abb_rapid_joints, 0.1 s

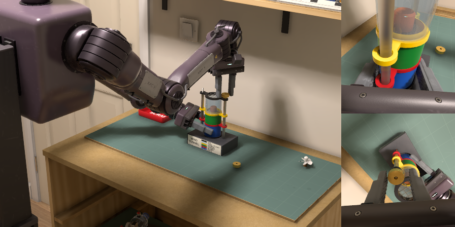R joints 49 -7 -2 61 -8 -110 -50, 655 -148 220, 0 0 -100, -90 44 0, 34. L joints 60 5 -111 33 17 33 -101, 657 -100 79, 34 -89 -31, -94 -35 0, 54. Torso joints 867. Base. Camera -756 -1175 910, 68 61 -40, 67 -74 0
T_ROB_R: MoveAbsJ [48.7,-6.6,-1.7,61.3,-8.3,-110.1,-50.2], vmax, fine, tool0;
T_ROB_R: g_MoveTo 33.7;
T_ROB_L: MoveAbsJ [59.6,4.9,-111.4,33.2,17.2,33.2,-100.8], vmax, fine, tool0;
T_ROB_L: g_MoveTo 54.4;
Set_torso [866.7];
Set_base [0.0,0.0,0.0];

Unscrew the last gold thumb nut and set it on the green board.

T_ROB_R: MoveAbsJ [49.0,-6.9,-0.1,61.0,-12.4,-110.3,-55.6], vmax, fine, tool0;
T_ROB_R: g_MoveTo 14.7;
T_ROB_L: MoveAbsJ [59.7,5.1,-111.4,33.5,17.2,33.0,-100.8], vmax, fine, tool0;
T_ROB_L: g_MoveTo 44.6;
Set_base [0.0,-0.1,0.0];
